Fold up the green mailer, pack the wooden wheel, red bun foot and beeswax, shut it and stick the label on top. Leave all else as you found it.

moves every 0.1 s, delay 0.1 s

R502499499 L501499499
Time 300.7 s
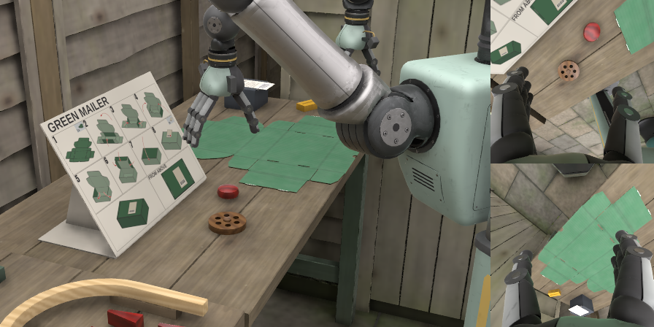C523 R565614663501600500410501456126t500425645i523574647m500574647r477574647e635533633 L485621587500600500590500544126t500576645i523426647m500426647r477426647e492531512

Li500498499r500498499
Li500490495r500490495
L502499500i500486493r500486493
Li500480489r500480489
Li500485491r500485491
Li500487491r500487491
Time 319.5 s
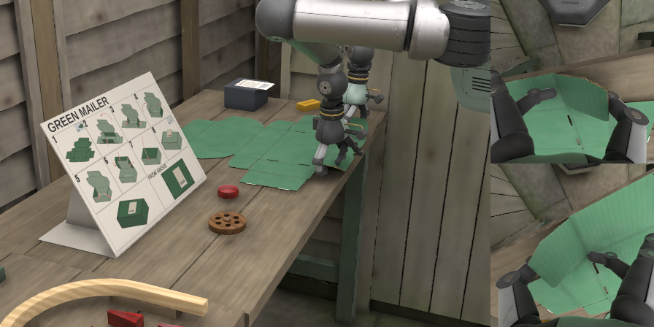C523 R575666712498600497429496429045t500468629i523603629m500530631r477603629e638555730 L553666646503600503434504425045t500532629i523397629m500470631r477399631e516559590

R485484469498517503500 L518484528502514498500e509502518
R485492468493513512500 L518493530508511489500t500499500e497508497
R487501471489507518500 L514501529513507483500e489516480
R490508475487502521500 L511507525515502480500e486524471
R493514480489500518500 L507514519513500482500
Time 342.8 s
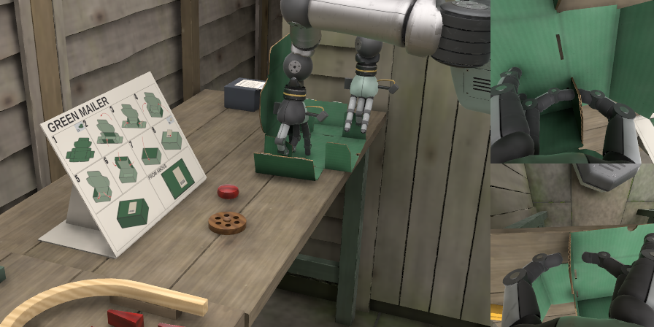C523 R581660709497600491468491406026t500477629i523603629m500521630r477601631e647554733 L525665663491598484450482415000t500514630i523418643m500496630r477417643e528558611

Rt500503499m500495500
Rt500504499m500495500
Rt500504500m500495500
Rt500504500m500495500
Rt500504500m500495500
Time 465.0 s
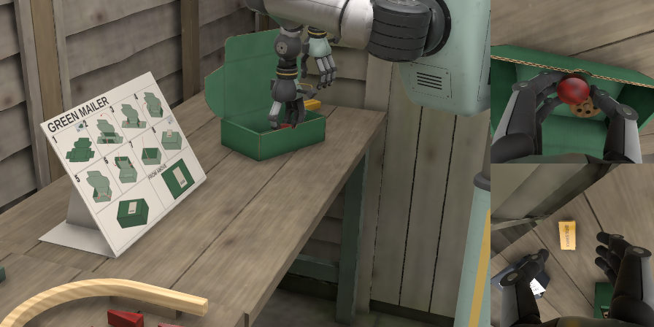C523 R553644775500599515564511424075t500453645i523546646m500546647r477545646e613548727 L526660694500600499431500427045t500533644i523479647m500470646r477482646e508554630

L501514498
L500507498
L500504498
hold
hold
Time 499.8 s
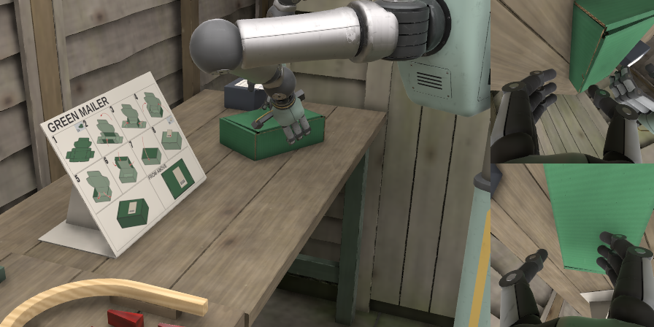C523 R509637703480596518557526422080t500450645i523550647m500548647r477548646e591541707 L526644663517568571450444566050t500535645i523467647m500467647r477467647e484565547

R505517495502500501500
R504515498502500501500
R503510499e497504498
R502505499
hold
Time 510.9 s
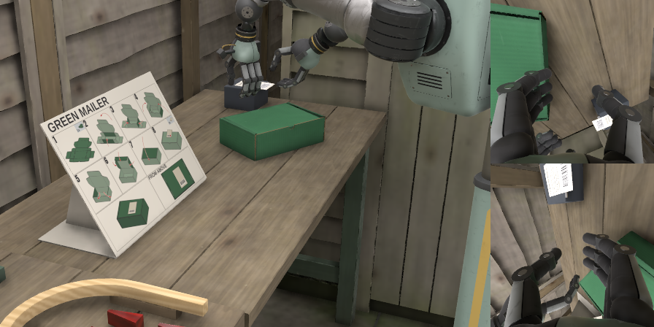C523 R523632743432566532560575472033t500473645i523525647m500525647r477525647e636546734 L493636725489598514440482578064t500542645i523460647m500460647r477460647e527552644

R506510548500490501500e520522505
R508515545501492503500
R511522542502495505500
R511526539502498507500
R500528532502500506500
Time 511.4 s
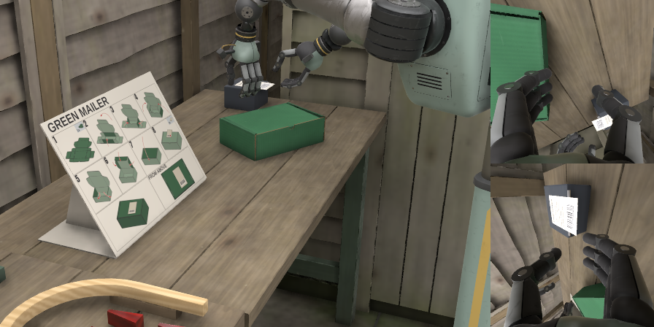C523 R527641768425562522560578482034t500473645i523525647m500525647r477525647e647557737 L493636725489598514440482578064t500542645i523460647m500460647r477460647e527553644

R488526527502500505500
R478516517
R477506508
R482499502
R490498501
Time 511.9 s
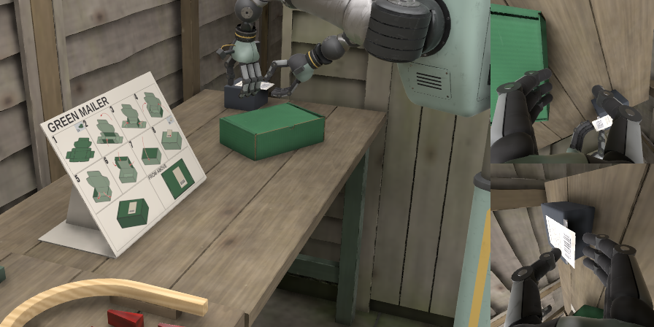C523 R519651780421557522555582484034t500473645i523525647m500525647r477525647e637569736 L493637725490598514440482578064t500542645i523460647m500460647r477460647e526553644

hold
R499499498
hold
hold
R497501499
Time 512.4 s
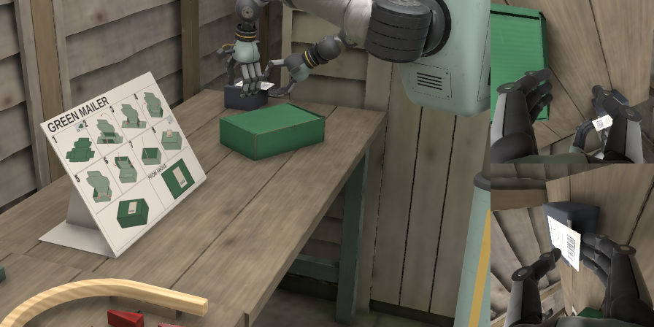C523 R517651780421557523555582484034t500473645i523525647m500525647r477525647e634570735 L493636725489598514440482578064t500542645i523460647m500460647r477460647e527552644

R494503499
R495502499
hold
hold
hold
Rt500505501m500497501
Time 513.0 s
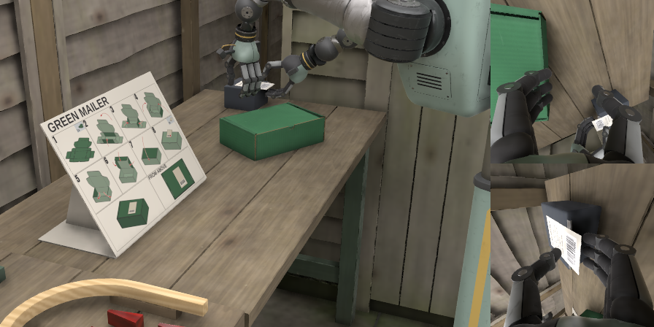C523 R515652780421557523555582484034t500473645i523525647m500525647r477525647e632571734 L493636725489598514440482578064t500542645i523460647m500460647r477460647e527552644

Rt500511497m500493498
Rt500511497m500493498
Rt500511496m500493498
Rt500509497m500493498
Rt500508498m500493498
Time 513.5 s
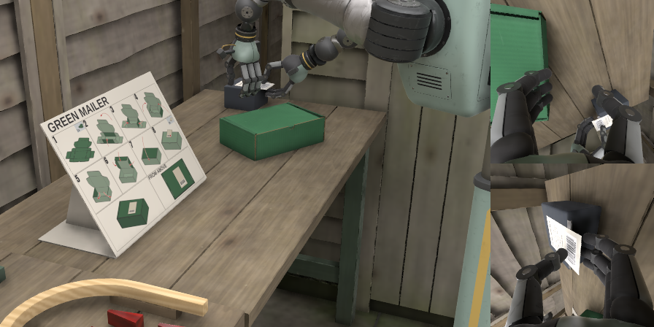C523 R515652780421557523555582484014t500485642i523525647m500517645r477525647e632571734 L493636725489598514440482578064t500542645i523460647m500460647r477460647e527552644

Rt500508498m500494498
Rt500507498m500494497
Rt500507498m500494497
Rt500507498m500494497
Rt500506499m500494497
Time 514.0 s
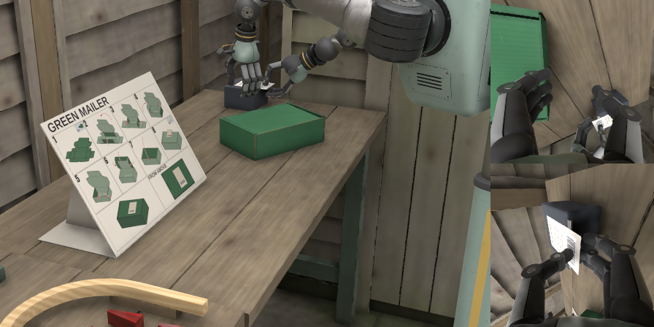C523 R515652780421557523555582484000t500493640i523525647m500510642r477525647e632571734 L493636725489598514440482578064t500542645i523460647m500460647r477460647e527552644

Rt500506499
Rt500506499
Rt500507498
R501498498m500493497
R502496498t500506498
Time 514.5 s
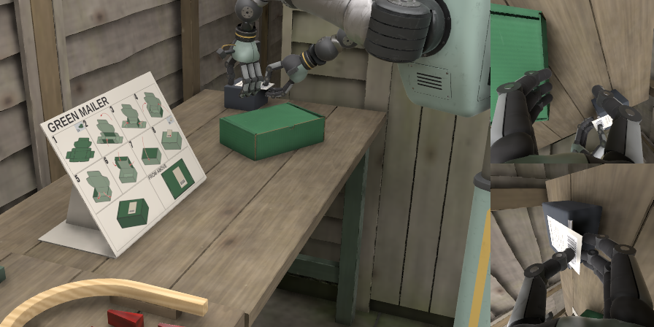C523 R515652780421557523555582484000t500495641i523525647m500511643r477525647e632571734 L493636725489598514440482578064t500542645i523460647m500460647r477460647e527552644

R503492498
R505487497
R507475494500500499500
R507457492499500497500
R505449486499501496500t500506498e509464502
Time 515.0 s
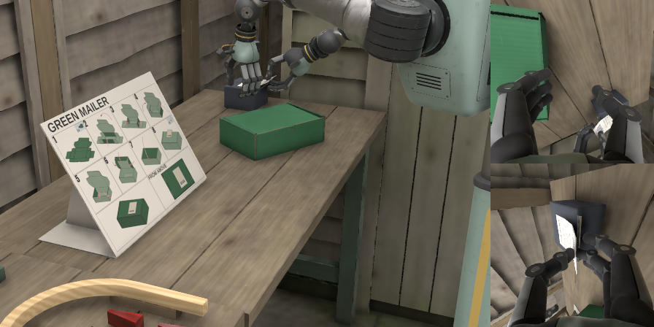C523 R517644779422558523556581484000t500496642i523525647m500510642r477525647e636567735 L493636725489598514440483578064t500542645i523460647m500460647r477460647e526552644

R505455475498504494500e506464500
R507468464498507495500e507471499
R512484454499510497500
R517493448500511499500
R518497447500512500500
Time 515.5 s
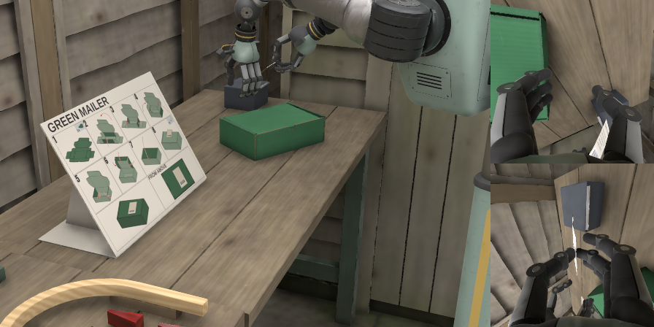C523 R522627762430564530559577474000t500497642i523525647m500511643r477525647e643550736 L493636725490598514440483578064t500542645i523460647m500460647r477460647e527552644

R518498447500512500500
R517498446500512500500e485492497
R516498447500512500500
R517498446500512499500
R514499446499512499500e448492486
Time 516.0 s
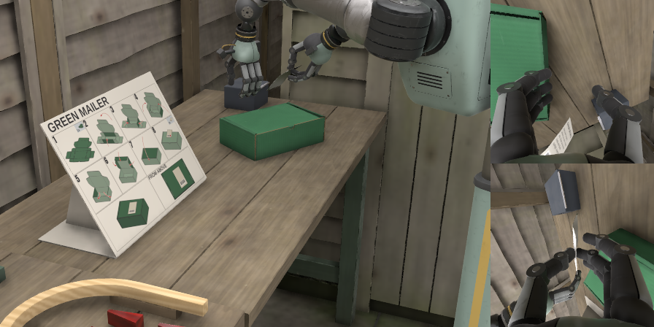C523 R533626734438564546552577462000t500497642i523525647m500511643r477525647e640546735 L493636725489598514440482578064t500542645i523460647m500460647r477460647e527552644

R509499445499512500500e432491476
R496499447500510500500e423486464
R478499452500507500500e424476451
R465500460500504499500e435471444
R458501464500502499500e447474443
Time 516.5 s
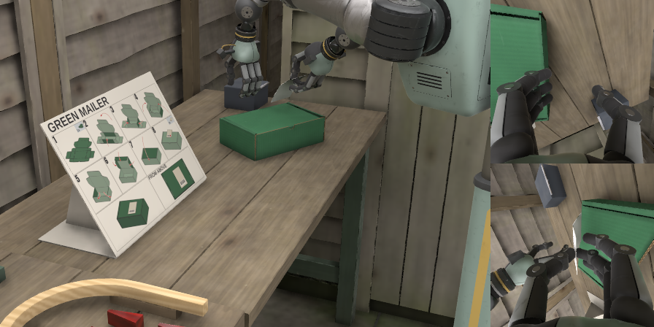C523 R530626707446564555544577454000t500497642i523525647m500511643r477525647e606538720 L493636725490598514440483578064t500542645i523460647m500460647r477460647e527552644

R467500475e466484457
R485500488e486494481
R498499497
hold
hold
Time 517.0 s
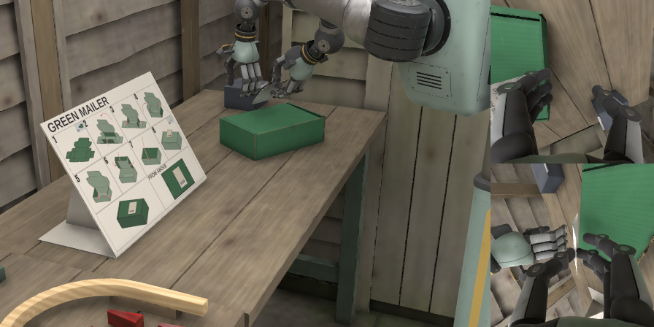C523 R519626699447564556544576453000t500497642i523525647m500511643r477525647e590530702 L493636725490598514440482578064t500542645i523460647m500460647r477460647e527552644

hold
hold
R501500499
hold
hold
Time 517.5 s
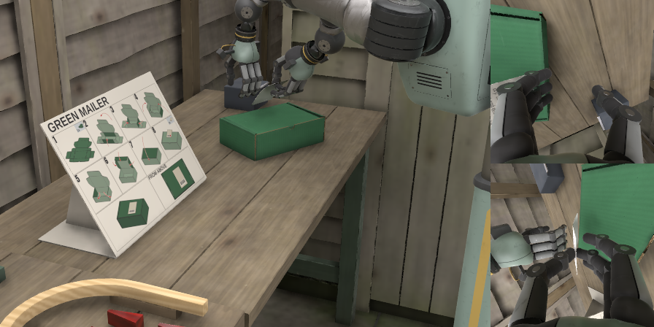C523 R519626699447565555544576453000t500497642i523525647m500511643r477525647e591530702 L493636725490598514440482578064t500542645i523460647m500460647r477460647e527552644

hold
hold
R499504499500506499500 Lt500504500i500497500m500497500r500497500
R498510500499512499500e483507481 Lt500507500i500493500m500493500r500493500
R499513499498509499500e486502481 Lt500508500i500493500m500492500r500492500
R500514498498503499500e493503492
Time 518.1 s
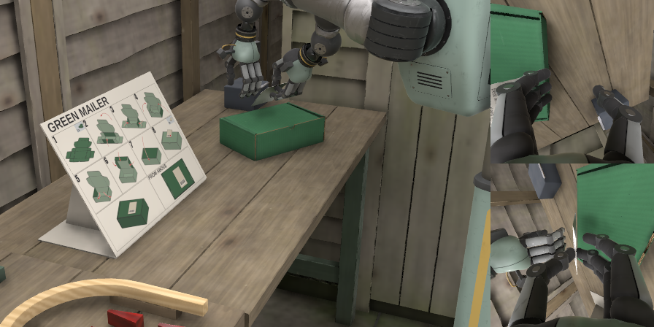C523 R519629700453566559541575449000t500497642i523525647m500511643r477525647e587531698 L493636725489598514440482578069t500544645i523457647m500458647r477458647e527553644

R505516495498500498500
R508518491497500497500 L504500498m500499500
R507516491496500497500 L512503495i500499500
R506512493496500498500 L521506491
R503506496497500498500 L523511487
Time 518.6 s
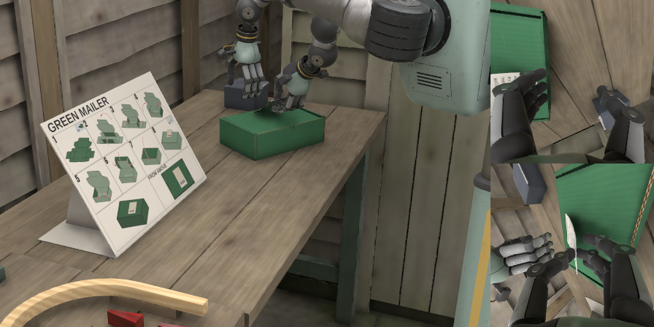C523 R521638697457571557542571444000t500497642i523525647m500511643r477525647e584535696 L495637724490598514440482578080t500549645i523453647m500452647r477452647e525551643

R502503498 L522514487500501500500
R501501499499500499500 L515515489
R500500500 L508515492
L504515495
R500500500 L501514497
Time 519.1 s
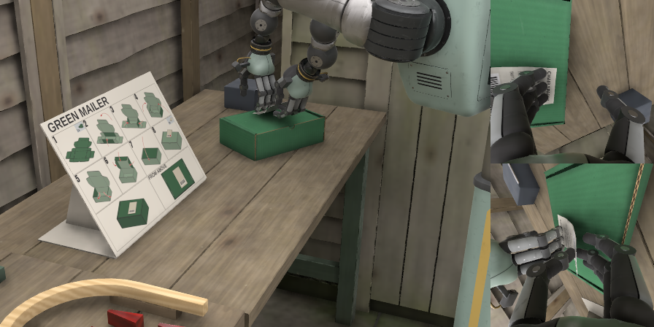C523 R521640696459573554544568441000t500497642i523525647m500511643r477525647e584536697 L504645719490598514441482579080t500550645i523452647m500452647r477452647e517551637

L501509498
hold
hold
Li500498500
Lm500498500
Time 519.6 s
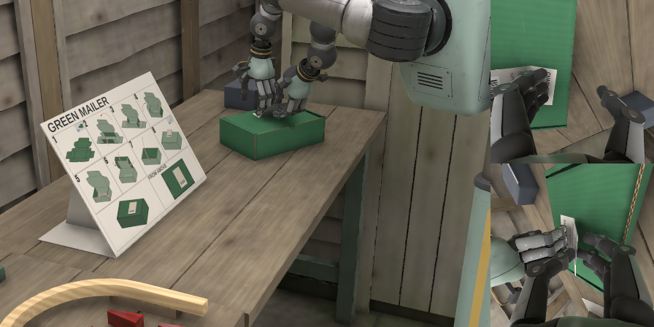C523 R521640696459573554544568441000t500497642i523525647m500511643r477525647e584536697 L504647718491599513441484579079t500550645i523454646m500453646r477453646e517553638

R501499501 Li500497501
hold
R501499501 Lm500497501
Li500496501r500498501
hold
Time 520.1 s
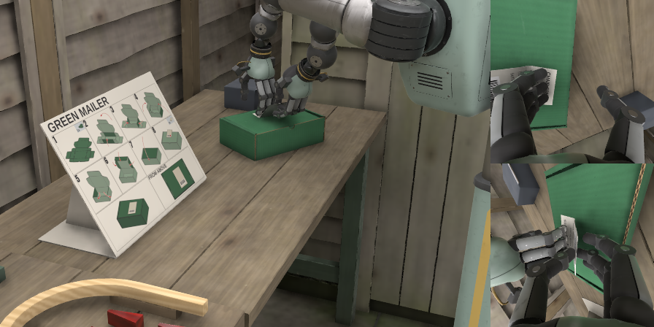C523 R521640696459573554544568441000t500497642i523525647m500511643r477525647e584536697 L504647718491599513441484579079t500550645i523453646m500453646r477453646e518553638

hold
Rt500493501i500507501m500503499r500507501 Li500496500
Rt500494501 Lm500497500r500498500
Li500495500
Rt500493501i500506500m500503499r500505500 L501508499m500496500
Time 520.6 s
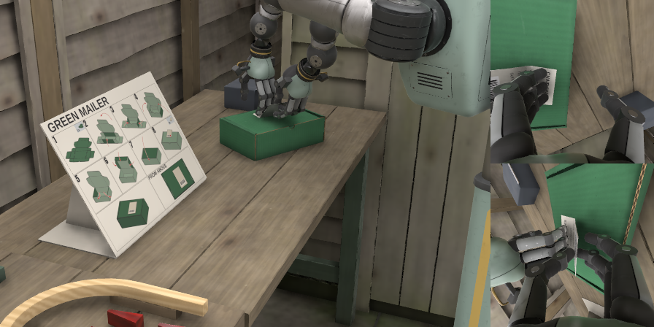C523 R521640696459573554544568441001t500494643i523529647m500513642r477529647e585536698 L504647718491599513441484579079t500550645i523453647m500453647r477453647e518553638

Rt500493501i500505500m500503499r500505500 Lr500498500
Rt500495501i500505500m500503499r500505500
Ri500505500m500504500r500505500
Ri500505500m500505501r500505500 Lr500498501
Ri500505500m500506502r500505500
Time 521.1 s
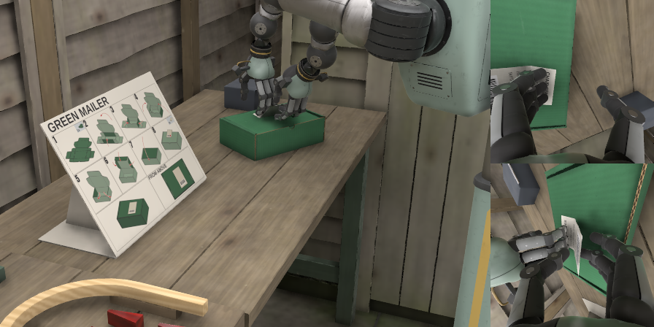C523 R521640696459573554544568441013t500487644i523536648m500518642r477536648e584536698 L504647719491599513441484579080t500550645i523452646m500452646r477452646e518553638

Ri500505500m500506502r500505500
Ri500504499m500506501r500504499
Ri500504499m500505500r500504499 Li500495501
hold
Rm500503500
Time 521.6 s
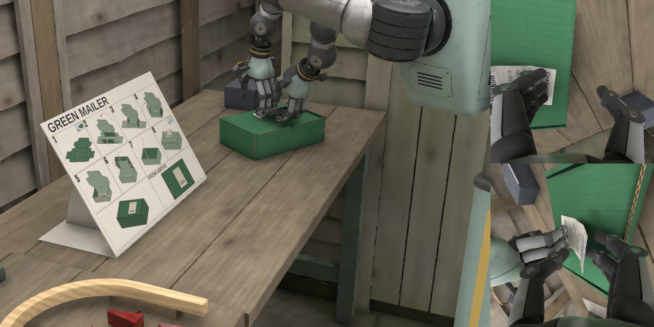C523 R521640696459573554544568441021t500486644i523543647m500526644r477542647e585536697 L504647719491599513441484579080t500550645i523452646m500452646r477452647e518553638

R501500499m500503499 Lm500497501
R502500498
R504500495m500503499
R506499493m500503499 Li500495500
R507498490m500503499
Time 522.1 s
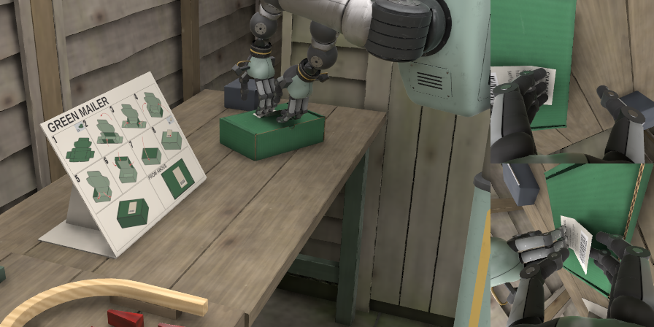C523 R522640696459573555544568441025t500486644i523545647m500529643r477544647e584536697 L504646718491599513441485579081t500550645i523451647m500451647r477452647e518553638

R508497488m500503499 Lr500499500
R511497486m500503499 Lm500501500
R513497486m500503499 Li500502500m500503500r500501500
R509497492t500499501m500507501 Li500503500
Rt500498501 Li500504500m500503500r500501500
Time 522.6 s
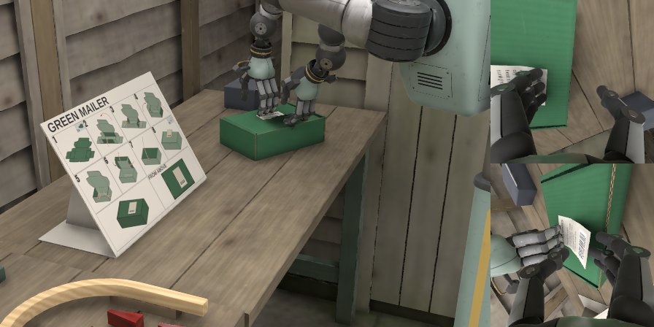C523 R527639690459573554544568441029t500486644i523545647m500533642r477544647e583535695 L505647718491599512441485579083t500550645i523447646m500449646r477450647e518553638

Rm500503501 Li500504501m500503501
Rt500498500m500501501 Lr500501501
Li500505501m500503501
Lr500501501
Rm500501501 Li500506501m500503501
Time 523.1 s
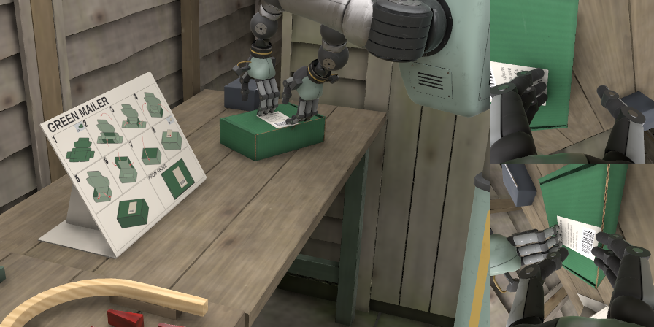C523 R527639690459573554544568441036t500484645i523545647m500538644r477544647e583535695 L505647718491599512441485579082t500550645i523449646m500451646r477451646e518553638

R500501500
Rm500501501 Li500506501m500504501
Rm500501501 Li500507501
Rm500502501
Li500507501
R503499502499496500500t500492500i500497500m500496501r500497500
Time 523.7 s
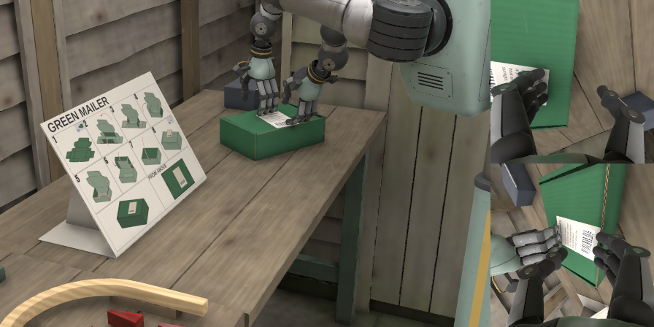C523 R527640690459573554544568441039t500484645i523545647m500541646r477544647e583536695 L505647718491599512440485579080t500550645i523450647m500452647r477452647e518553638

R507498505498488499500i500493500m500492501r500493500 Li500507501
R509497508497483498500i500490500m500489500r500490500e530487532
R510497509496482497500t500496500i500488500m500488500r500488500
R510497508496482497500i500488500m500488500r500488500 Li500507501
R510497508496482497500i500488500m500495500r500488500 Li500507500r500499500
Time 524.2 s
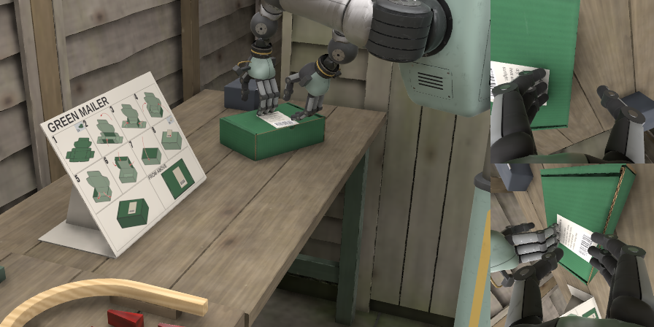C523 R531639692451577541558564450037t500476645i523536647m500531647r477535647e594531707 L505647718491599512440485579080t500550645i523451647m500452647r477453647e518553638

R510498510495483496500i500495500m500496500r500495500
R509499512494483496500i500495500m500498500r500495500
R507500516494484494500t500503500i500499500r500499500e546512530 Li500501500
R506503521492487491500t500506498i500498499m500497499r500498499e538515524 Li500496500
R504506526490491488500t500499500i500498500m500499500r500499500e524511514 Li500495500
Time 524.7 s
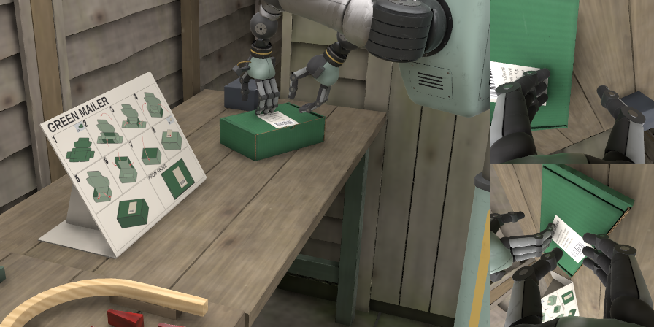C523 R536638698448584517576555465030t500476645i523525647m500524647r477524647e619532725 L505647718491599512441485579081t500550645i523458647m500451646r477452646e518553638

R501508530490495486500t500498500r500499500e512513509 Li500495500
R499510526492498489500e502517506
R497513518496499494500e496515503 Li500496500m500505501
R496514509 L498508500502499502500i500495500
R498512502 L496508501502498502500
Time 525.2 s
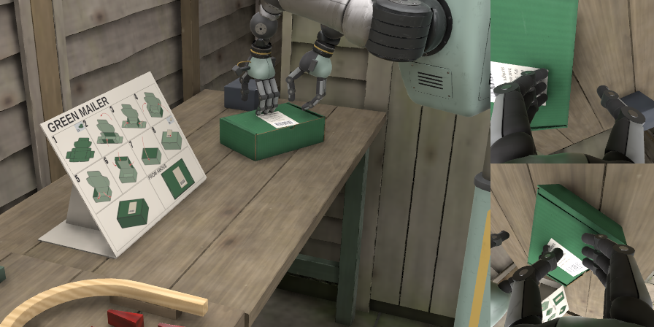C523 R536643711464593499588534466029t500476645i523523647m500523647r477523646e625539730 L505647718491599512441485579082t500550645i523454647m500451646r477451646e518553638

R499508500 L494507502502497502500i500495500m500506501
R500504500 L493507502502496503500m500507501r500502501
L492508502502495503500i500496500m500508501r500504501
L491508502502496502500m500508501r500506501
Ri500502501 L490508503502496502500i500499500m500508501r500508501
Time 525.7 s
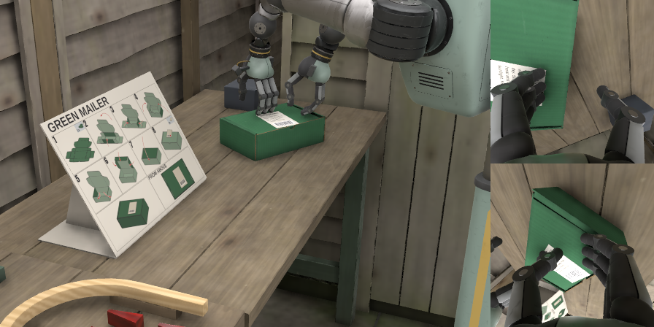C523 R536647711464593500588534466029t500476645i523521646m500523647r477523646e624542730 L503647719491599512436485575081t500550645i523450646m500450647r477446646e520554639

Ri500503501 L491508503502496503500r500509501
L492507502502497503500i500503501r500507501
L492507502502498503500i500505501r500508500
Li500507501m500505500
Ri500504502 Li500509501m500504500r500507500
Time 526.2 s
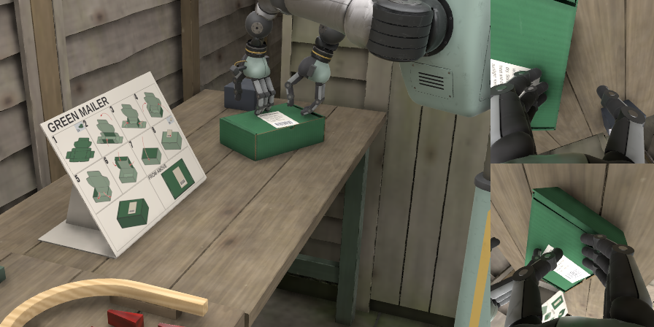C523 R536647711464593500588534466029t500476645i523521646m500523647r477523646e624542730 L500647720490599511431486571078t500550645i523445646m500454647r477451647e522556641

Li500510501r500500501
Li500512501m500504500r500497500
Ri500505502 Li500513502r500496500
R499503500 L499504500502502502500m500503501r500495500
R499504500 L504497499502506502500m500502500
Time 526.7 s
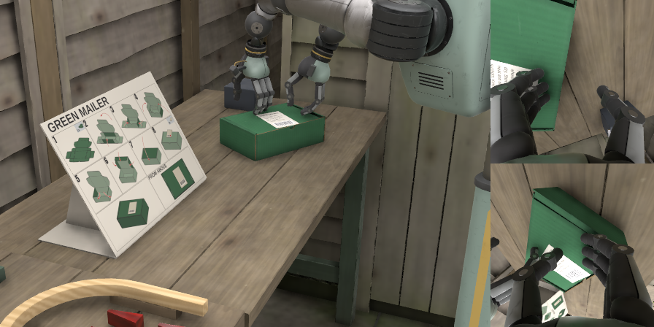C523 R536647712464593500588534466029t500476645i523522646m500523647r477523646e624541730 L500647720490599511431485571078t500550645i523449646m500454646r477455646e522556641

Ri500505502 L511494499502511502500m500501500r500495500
L518495498502516501500i500501500m500498500r500498500
L519501498501515501500i500496499m500496500r500501500
L512507499501510500500i500495499r500501500
Ri500505503 L508508496500506500500
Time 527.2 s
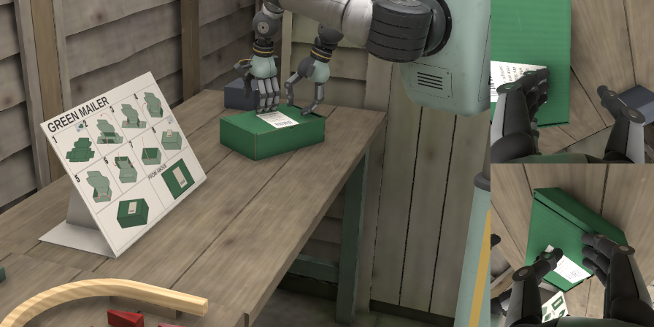C523 R536647712465594500588533466029t500476645i523523646m500523647r477523646e624541730 L507646719490598514447483583078t500550645i523456647m500455647r477451647e517552638

L509507487i500497500m500498500e491496492
L511507481500500500500i500496500m500496500
L511507478i500495500m500495500
Ri500506502 L511507478i500494500m500494500r500495501
L511507478m500493500
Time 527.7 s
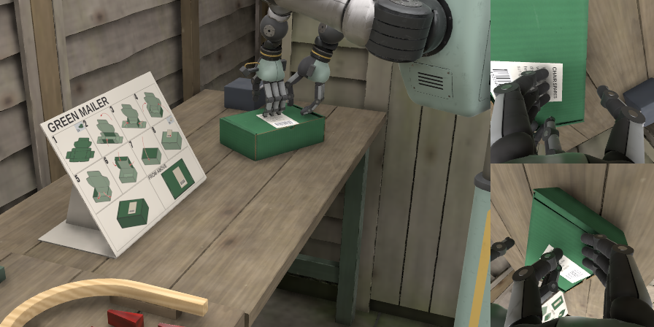C523 R536647712465594500588533466029t500476645i523522646m500523647r477523646e624541730 L512647713491598515452483586076t500550645i523456646m500456646r477456646e512549633

Ri500507502 L511507478i500493500m500493500r500493500
Ri500507503 L511507477i500493500m500493500r500492500
L510507478m500493500r500491500
L510507477i500493500r500492500
L508507482r500492501
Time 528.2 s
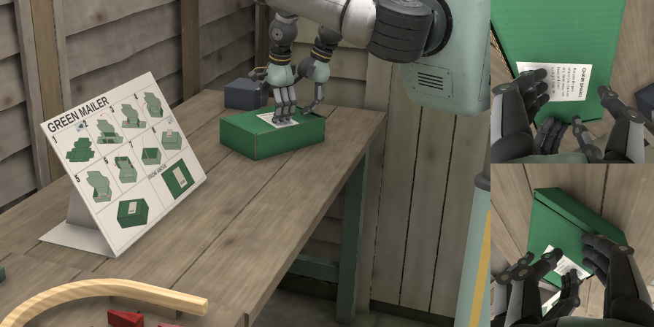C523 R536647712465594500588533466029t500476645i523522646m500523647r477523646e624541730 L518647703492599515452483586080t500550645i523453646m500453646r477454646e506547626

L504507490m500494501
Li500495501
Ri500507502 Lm500496501r500492500
Li500498501r500491500
Ri500508502 Lm500496500r500492499
Ri500508503 Li500498500
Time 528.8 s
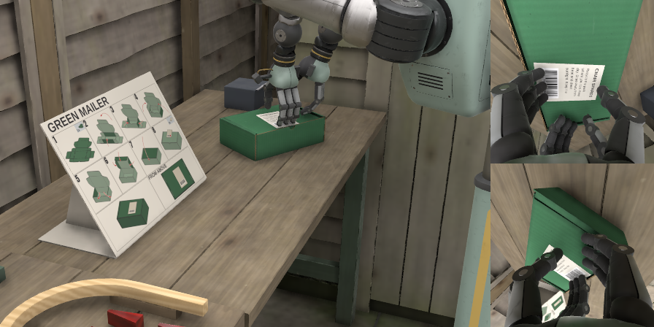C523 R536646712465594500588533466029t500476645i523523646m500523647r477523646e624541730 L520647699492599515452483586081t500550645i523450647m500451647r477451647e504547624

R500498500t500496500i500512502m500504500r500504500 L500501497i500498500
R500486500t500492500i500517502m500507500r500507500 L500489497i500498500r500497500
R507475498t500489500i500521500m500510500r500510500 L493478491i500499500r500501500
R518468496t500488500i500514499m500511500r500511500 L481473476i500502500m500502500r500505501
R525467496t500488500i500506498m500512500r500512500 L474474466i500503500m500504500r500506501
